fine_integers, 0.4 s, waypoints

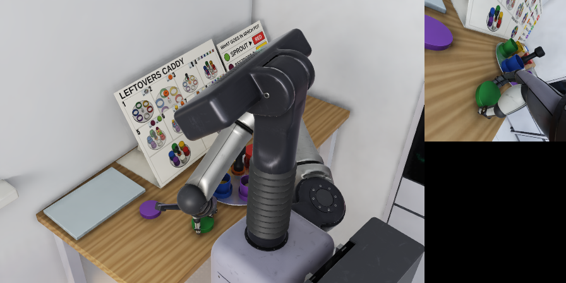R 385 -168 13, 0 0 -100, 46 -89 0, 53, tips 13 7 105, 20 72 105, 5 72 105, -8 34 55. Base. Camera -259 413 950, 57 -55 -61, -69 -72 0
38516,-16809,1342,30506,7429,5,5300,1277,654,10461,2014,7204,10521,536,7224,10507,-817,3404,5471,0,0,0

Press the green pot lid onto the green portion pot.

39280,-17807,5241,30331,8171,-11,3633,1577,4144,9606,1806,5212,10223,436,5428,10105,-816,3405,5118,4,5,-2
